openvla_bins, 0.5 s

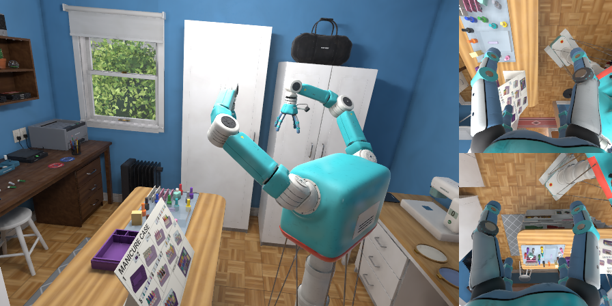R 296 -130 1369, -8 94 32, -76 15 -64, 126, tips 0 -73 123, 72 0 123, 0 72 123, -72 0 123. L -17 -76 1215, -8 94 33, 75 -16 64, 126, tips 0 73 123, 73 0 123, 0 -73 123, -73 0 123. Base. Camera 824, 8 -94 -33

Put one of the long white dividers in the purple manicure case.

127 128 127 128 128 128 255 128 128 128 128 128 128 128 128 128 128 128 128 128 128 127 128 128 128 255 128 128 128 128 128 128 128 128 128 128 128 128 135 128 100
